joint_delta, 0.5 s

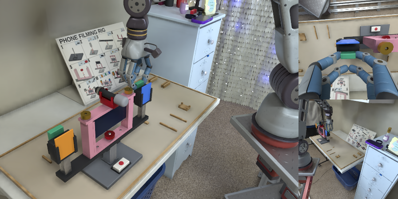R joints 21 19 106 -1 55 -56, 752 -182 1050, 0 -1 -100, 81 59 -1, 31, tips 19 -23 146, 18 24 146, -18 8 142, -18 -7 141. Torso joints 420. Base. Camera 940 519 1429, -28 -80 -52, -96 28 7

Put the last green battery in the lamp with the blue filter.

R500501501501498499515t500491500i500509500m500513502r500487502 B500500500
